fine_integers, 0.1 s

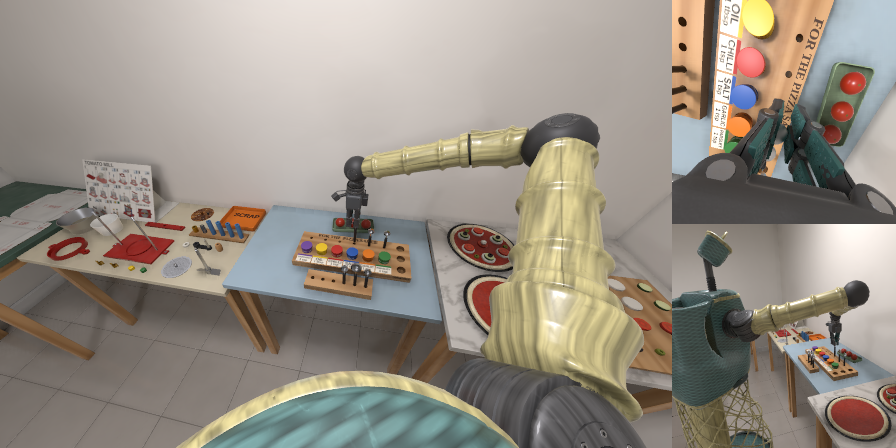R 725 -377 152, 1 0 -100, 82 -57 0, 13. Base. Head -24 41. Camera 127 -35 740, 69 -31 -66, -41 -91 0
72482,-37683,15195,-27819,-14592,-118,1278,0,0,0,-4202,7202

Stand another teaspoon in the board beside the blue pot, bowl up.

72515,-37620,14295,-27819,-14592,-128,703,-5,0,-3,-4192,7198
